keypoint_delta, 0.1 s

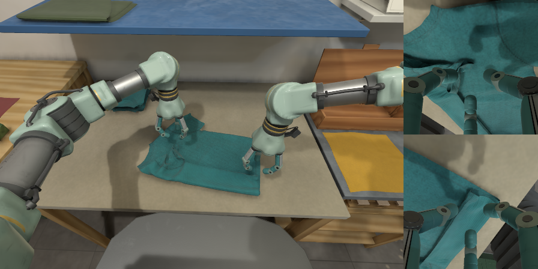R 176 510 318, -7 99 -11, -18 -12 -98, 39, tips 0 -28 147, 24 14 147, -24 14 147. L -96 509 453, 3 99 -11, 18 10 98, 39, tips 0 28 147, 24 -14 146, -23 -14 146. Base. Head 3 49. Camera 593, 0 75 66, 100 0 0

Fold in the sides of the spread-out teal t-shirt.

R498489508511497520509505511t500499500i500500500m500500500 L506488505495499516495506515t500500500i500500500m500500500 B500500500
